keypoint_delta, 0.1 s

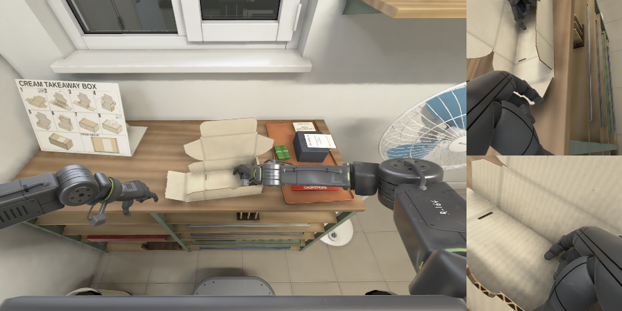R 19 621 363, -36 93 -12, -30 0 95, 49, tips 14 -3 104, 14 81 104, 5 36 62, -8 34 55, -18 33 50. L -281 538 225, -14 99 -10, -77 -17 -61, 48, tips 13 2 104, 12 -81 104, 5 -37 63, -8 -34 55, -18 -33 50. Base. Head 0 52. Camera 1405, 0 78 62, 100 0 0

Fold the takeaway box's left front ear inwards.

R499508499499501505503501496t499500500i499500500m500500500r500499499l500500500 L500500502500501499500501499t500500500i501500500m500500500r500499500l500500500 B500500500
